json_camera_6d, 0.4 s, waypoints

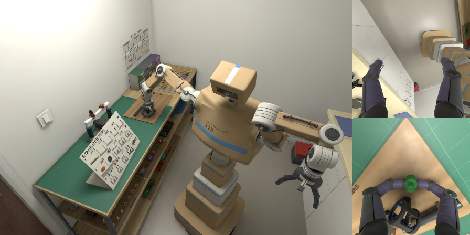R -234 -9 1788, -1 76 65, -91 26 -33, 20, tips 0 -20 129, 0 17 130. L 487 309 848, -1 76 65, -73 -45 52, 126, tips 0 75 146, 0 -74 147. Base. Camera 1164, 1 -76 -65
{"right": {"position": [-0.234, -0.009, 1.788], "rotation": [0.417, 0.590, -0.691, -0.909, 0.261, -0.326], "gripper": 0.020, "thumb": [0.000, -0.020, 0.129], "index": [0.000, 0.017, 0.130]}, "left": {"position": [0.487, 0.309, 0.848], "rotation": [-0.685, 0.469, -0.558, -0.729, -0.448, 0.518], "gripper": 0.126, "thumb": [0.000, 0.075, 0.146], "index": [0.000, -0.074, 0.147]}, "base": [0.000, 0.000, 0.000]}

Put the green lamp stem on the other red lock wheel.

{"right": {"position": [-0.240, -0.026, 1.768], "rotation": [0.500, 0.562, -0.658, -0.866, 0.316, -0.388], "gripper": 0.005, "thumb": [0.000, -0.015, 0.127], "index": [0.000, 0.009, 0.126]}, "left": {"position": [0.487, 0.309, 0.848], "rotation": [-0.685, 0.469, -0.558, -0.729, -0.447, 0.518], "gripper": 0.126, "thumb": [0.000, 0.075, 0.146], "index": [0.000, -0.074, 0.147]}, "base": [0.000, 0.000, 0.000]}
